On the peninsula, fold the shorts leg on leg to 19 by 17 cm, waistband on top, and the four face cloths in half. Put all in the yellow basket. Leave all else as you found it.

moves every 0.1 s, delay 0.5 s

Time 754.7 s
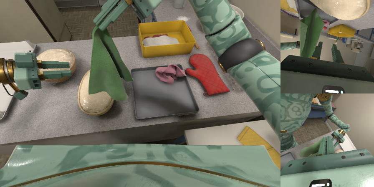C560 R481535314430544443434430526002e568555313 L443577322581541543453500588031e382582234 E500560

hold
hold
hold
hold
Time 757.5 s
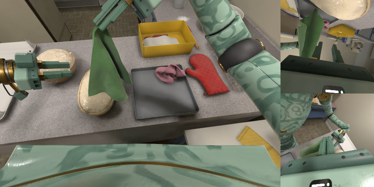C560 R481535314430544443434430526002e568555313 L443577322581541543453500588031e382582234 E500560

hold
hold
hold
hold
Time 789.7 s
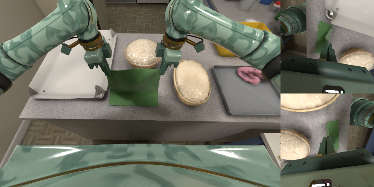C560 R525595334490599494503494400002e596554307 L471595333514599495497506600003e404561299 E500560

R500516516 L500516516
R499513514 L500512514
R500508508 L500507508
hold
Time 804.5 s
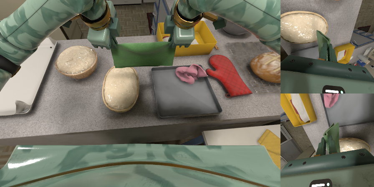C560 R531570346499591542503542409010e598543307 L479570345507591541516458589005e412552307 E500560

hold
hold
hold
hold
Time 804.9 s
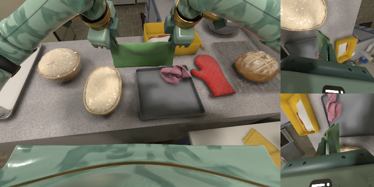C560 R531570346499591542503542409010e599543307 L480570345507591541516458589005e412552307 E500560

R502499500
Re500500502 Le500499503
Re500501503 L499498499e499499505
R499499499e500502504 Le499500505
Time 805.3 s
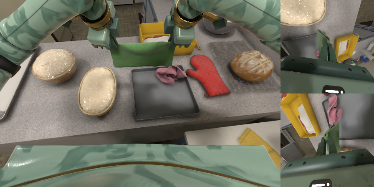C560 R531570346499591542503542409010e599543307 L480570345507591541516458589005e412552307 E500560

Re500501504 L500498500e499499505
Re500502504 Le500499506
Re500502505 Le499500507
Re500502505 Le499500507
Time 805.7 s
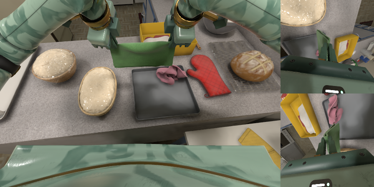C560 R531569346499591542503542409010e599542308 L480569345507591542516458589005e412552307 E500560

Re500502505 Le499500507
Re500502505 Le500500506
Re500503504 Le500500506
Re499503504 Le500500506
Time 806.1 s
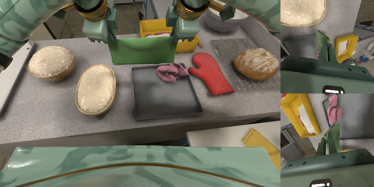C560 R531563345499591542503542409010e599537308 L480563343507591542516458589005e412546307 E500560

Re499503504 Le500501506
Re499503503 Le500501505
Re499503503 Le500501504
Re499502502 L500499500e501501503
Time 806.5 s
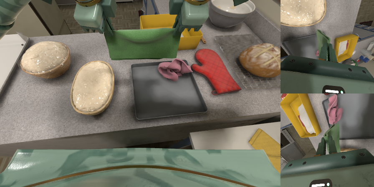C560 R531554342499591542503542409010e599529307 L480554340507591541516458589005e412537307 E500560

Re500503502 Le501502503
R500500500e500502502 L500500500e500501502
R500502500e500503501 Le500502502
L500500499
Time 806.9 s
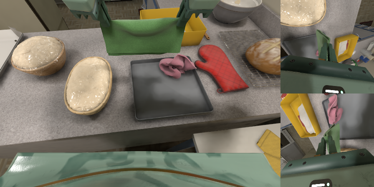C560 R531545338499591542503542409010e599521305 L480545337507591541516458589005e412528306 E500560

Re500501500 L500500499e501501501
hold
hold
hold
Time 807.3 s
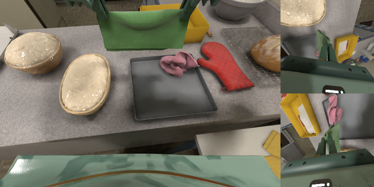C560 R531539336499591542503542409010e598516304 L480539335507591542516458589005e412522305 E500560

hold
hold
hold
hold
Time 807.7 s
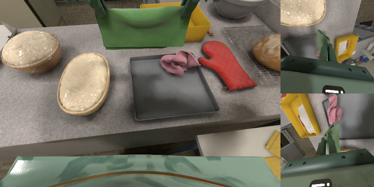C560 R531537336499591542503542409010e598515303 L480537334507591542516458589005e412521305 E500560

hold
hold
hold
hold
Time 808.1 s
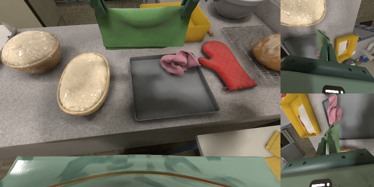C560 R531537336499591542503542409010e598515303 L480537334507591542516458589005e412521305 E500560

hold
hold
hold
hold
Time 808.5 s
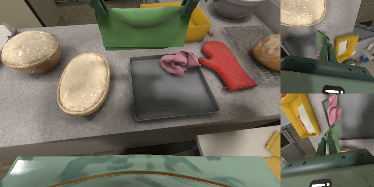C560 R531537336499591542503542409010e598515303 L480537334507591542516458589005e412521305 E500560

hold
hold
hold
R505500509503500500500 L505500508504501499500
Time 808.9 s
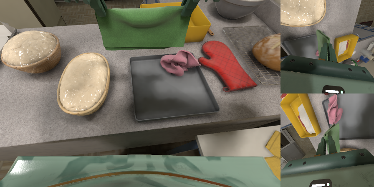C560 R531537336499591542503542409010e598515303 L480537334507591541516458589005e412521305 E500560

R510500519507500500500 L510500517507501498500e506508504
R514501525508500500500 L515501523509502498500
R516500526508500500500 L517500525510502498500
R517500528509501500500 L517500527510502498500
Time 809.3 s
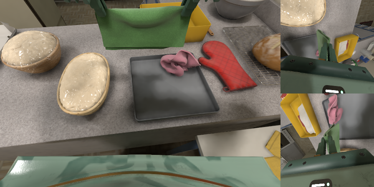C560 R531537336499591542503542409010e598515303 L480537334507591541516458589005e412521305 E500560

R518500530509501501500e505529501 L518500528511502498500
R519501532509500501500 L520501530511502497500
R520501534509500500500 L521501531510502497500
R520500534509501500500 L521500532510502498500
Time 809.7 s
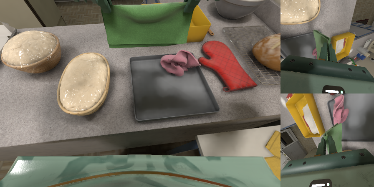C560 R535537342499588548504548412010e600520303 L483538340510587548516451586004e414524307 E500560

R520500534509501500500 L521500533511502497500e529528503
R520501535509500500500 L520501533511502497500e526526501
R520502536509500500500 L519501533511501497500
R518501536509501500500 L519501533511501498500
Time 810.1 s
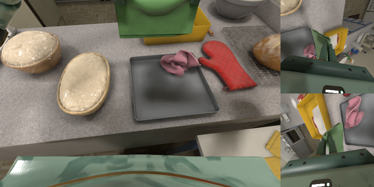C560 R542538355498581558503558419010e602531304 L491538352514580559517440578004e423533310 E500560

R516501536510501500500 L518501533511502497500
R515501535510500500500 L516501532511502497500
R514501534510500500500 L514501532511502497500
R511501533509500500500 L513501531511502497500
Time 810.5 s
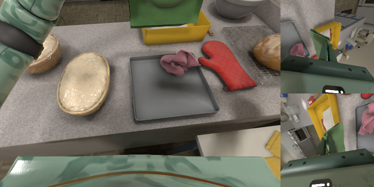C560 R551538370498574567502567426010e602541304 L499538366518571568517430569004e434544312 E500560

R508502532509500500500 L510502530511502497500
R506504532507500500500 L507504529509501498500
R505507532506500500500 L506507528507501498500
R503511533505500500500 L506510529506501498500
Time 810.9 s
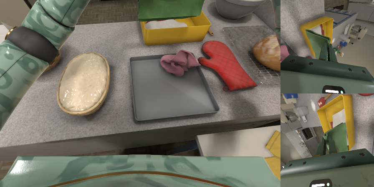C560 R558539385498566575502575434010e600547304 L506540380521561576516421559004e441547312 E500560

R502514533504500500500 L505513530506500498500
R502516533504500500500 L504515530506500498500
R502517532505499500500 L503516530506500498500
R500518531505499500500 L502516528506500499500
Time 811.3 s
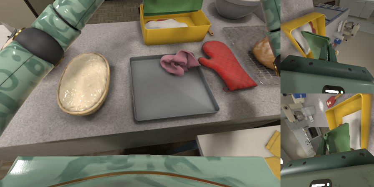C560 R562541399498558582501582442010e598549304 L511541393524550583514413548004e444548312 E500560

R500517529504500501500 L502515526505500499500
R500514526504500501500 L502513524505500498500
R500511522504500500500 L502511520505500498500
R499505512 L501505511504500499500
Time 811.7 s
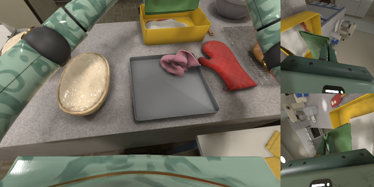C560 R564547414499553584501584447010e591549307 L513547406526543586512410542004e449547311 E500560

R499499504
hold
R499498499
hold
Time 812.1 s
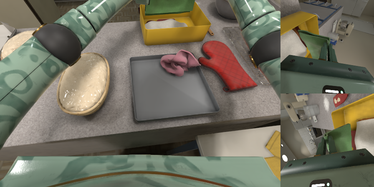C560 R565555426498549587501587451010e583547310 L514554418527537589511407536004e457545311 E500560

hold
hold
L501499500
R501499499 L501499500
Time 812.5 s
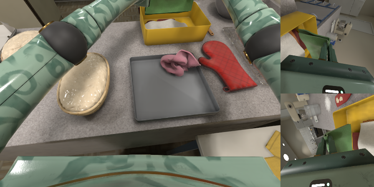C560 R565557430498547588501588453010e579545311 L514556421527534590510406533004e461544310 E500560

hold
R500499499
hold
hold
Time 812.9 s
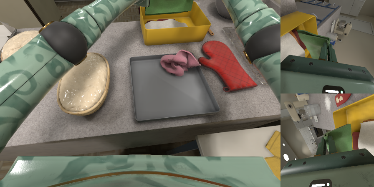C560 R565557430498547588501588453010e579545311 L514556421527534590510406533004e461544310 E500560

hold
hold
hold
hold
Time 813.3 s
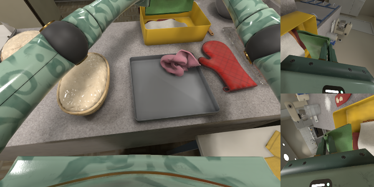C560 R565557430498547588501588453010e579545311 L514556421527534590510406533004e461543310 E500560

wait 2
R500505499 L500504498
R500511499499500500500 L500510497
R500516499 L500514498
R500517500498500500500 L500515498
R500516499 L500515497
R500514498498500500500 L500513496
R500512495496500500500 L501510493497500501500
R500510492494500500500 L501509491494500502500
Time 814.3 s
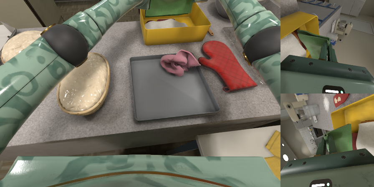C560 R565560430498548588501588452010e579546311 L514559421527535590510406533004e461545310 E500560

R502508486493500500500 L502507488492500502500
R503507483493500500500 L502506485492500502500
R504507482493500500500 L503506484492500502500
R503507482493500500500 L502507485491500503500
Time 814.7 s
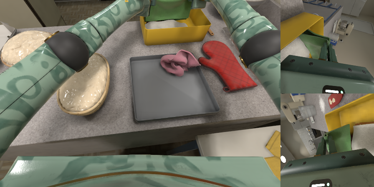C560 R565567430498550586501586450010e578548311 L514565419527535590510406533004e460549310 E500560

R502508484492500500500 L501508487491500503500
R502508486492500500500 L502507487492500503500
R502508487492500500500 L502508488492500502500
R502508487492500500500 L502508489492500502500
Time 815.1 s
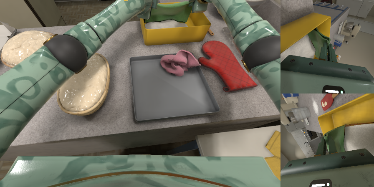C560 R566571424498559581501581441010e581551310 L515568414526545585513411543004e458551310 E500560

R502509488491500500500 L502508489492500503500
R502508489492500499500 L502507489492500503500
R501508489493500499500 L501506490493500502500
R501508490493500500500 L501506491494500502500
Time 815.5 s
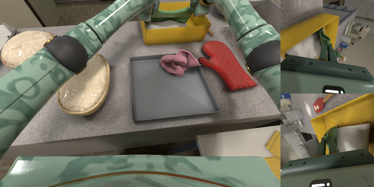C560 R567574418498567574501574433010e585553308 L516572409524556580516417553004e458551309 E500560

R501507490493500500500 L501507491494500502500
R501507491493500500500 L501507491494500502500
R501506491494500500500 L501506492495500501500
R501505492494500500500 L501505493495500501500
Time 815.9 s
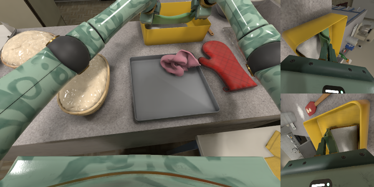C560 R568578413499575566502566425010e585553308 L517575405522565573519424562004e460551309 E500560

R501503495 L500502495496500501500
L500500497498500501500
hold
hold
